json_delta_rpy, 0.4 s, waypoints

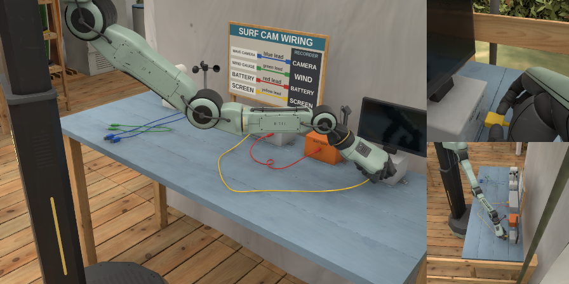R 773 -472 838, 49 16 -86, 31 -95 -1, 7, tips 23 37 129, 24 72 130, 8 54 76, -13 52 67. Base. Camera -219 -1259 1491, 43 80 -42, 88 -48 0

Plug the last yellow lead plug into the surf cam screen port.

{"arm": {"position": {"x": 8.5, "y": 3.1, "z": 0.3}, "rotation": {"roll": -0.1, "pitch": 0.1, "yaw": 0.1}, "grip": 0.00, "thumb": {"thumb_x": 0.9, "thumb_y": 9.9, "thumb_z": -3.4}, "index": {"index_x": 1.9, "index_y": -10.7, "index_z": -5.3}, "middle": {"middle_x": 0.0, "middle_y": 0.0, "middle_z": -0.1}, "ring": {"ring_x": 0.0, "ring_y": 0.1, "ring_z": 0.0}}, "base": {"forward": 0.2, "left": 0.0, "turn_left": 0.0}}
